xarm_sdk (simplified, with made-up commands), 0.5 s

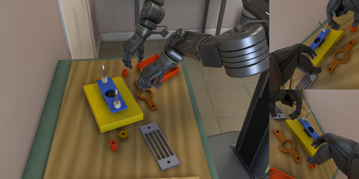R 502 -144 123, 0 0 -100, 93 38 0, 36, tips 12 15 105, 20 64 106, 5 64 106, -8 34 56, -18 33 50. L 482 7 123, 0 0 -100, -99 11 0, 37, tips 12 -14 105, 20 -65 105, 5 -64 106, -8 -34 55, -18 -33 50. Base. Camera 699 706 757, -16 -73 -66, -97 24 -3
right.set_servo_cartesian([502.2, -143.5, 123.2, -180.0, 0.2, 112.3])
right.set_gripper_position(382)
right.move_thumb(12.2, 15.0, 104.6)
right.move_index(20.3, 63.8, 105.7)
right.move_middle(5.1, 64.0, 105.5)
right.move_ring(-8.0, 33.8, 55.7)
right.move_little(-18.2, 32.7, 49.9)
left.set_servo_cartesian([482.1, 6.7, 122.6, -179.9, 0.1, -96.0])
left.set_gripper_position(392)
left.move_thumb(12.0, -14.5, 104.9)
left.move_index(20.1, -64.5, 105.4)
left.move_middle(5.1, -63.9, 105.7)
left.move_ring(-8.0, -33.8, 55.0)
left.move_little(-17.9, -33.1, 50.4)
base.move(0.0, 0.0, 0.0)

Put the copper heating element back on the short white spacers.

right.set_servo_cartesian([492.7, -144.4, 57.8, -179.7, 0.1, 112.0])
right.set_gripper_position(385)
right.move_thumb(12.4, 15.6, 104.6)
right.move_index(20.2, 63.9, 105.7)
right.move_middle(5.0, 63.2, 105.9)
right.move_ring(-8.0, 33.9, 55.0)
right.move_little(-17.9, 32.8, 49.3)
left.set_servo_cartesian([472.9, 5.2, 58.2, -180.0, 0.0, -96.1])
left.set_gripper_position(394)
left.move_thumb(12.2, -15.1, 104.9)
left.move_index(20.0, -64.6, 105.4)
left.move_little(-17.7, -33.1, 50.6)
base.move(0.1, 0.0, 0.0)
